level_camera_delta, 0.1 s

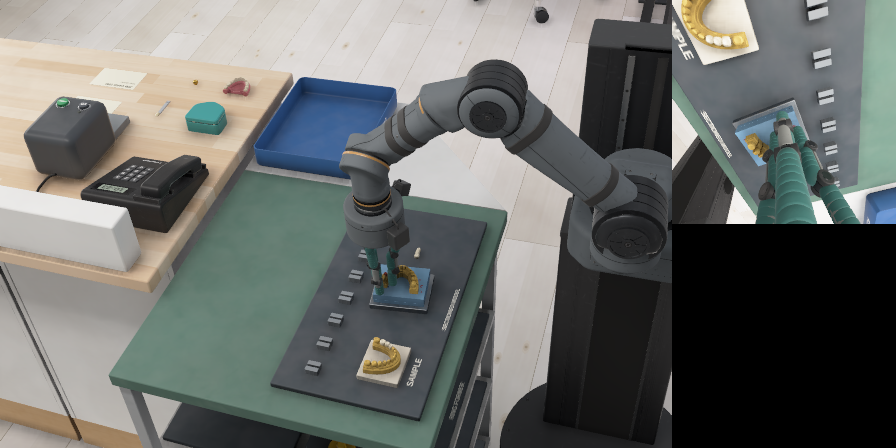R -23 1180 1167, 3 100 7, -99 4 -15, 20. Base. Camera 1255, -6 66 75, 100 9 0

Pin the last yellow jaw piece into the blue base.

R501501504500500500495 B500500500
